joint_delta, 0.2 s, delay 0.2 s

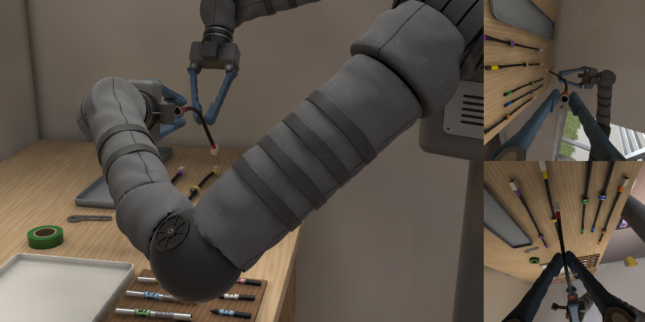R joints 95 19 -116 52 -58 87 61, 637 -65 949, -22 55 -80, -93 -37 -1, 6. L joints 30 41 -30 103 118 -56 54, 576 88 1002, 33 -91 -24, 8 -22 97, 20. Camera -199 946 1295, 56 -76 -32, -81 -59 -1

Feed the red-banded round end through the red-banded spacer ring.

R501500501507501495507495 L500500500500500500500480
